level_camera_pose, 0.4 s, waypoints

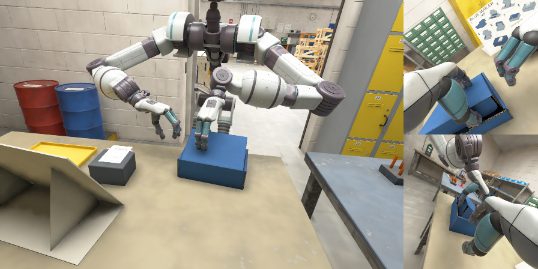R -113 393 792, 36 91 -18, 79 -40 -46, 59, tips 21 19 153, 30 98 155, 6 98 154. L 31 383 728, -3 99 -11, 24 12 96, 80, tips 21 -4 153, 30 -103 155, 5 -107 154. Base. Camera 498, 3 44 90, 100 -6 0
R472598448536591482579460454059t500500500i500500500m500500500 L508596432497599489524512596080t500500500i500500500m500500500 B500500500

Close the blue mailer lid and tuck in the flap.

R463596447518598489570479432052t500506500i500495500m500497500 L507599434500600503524497597071t500501500i500499500
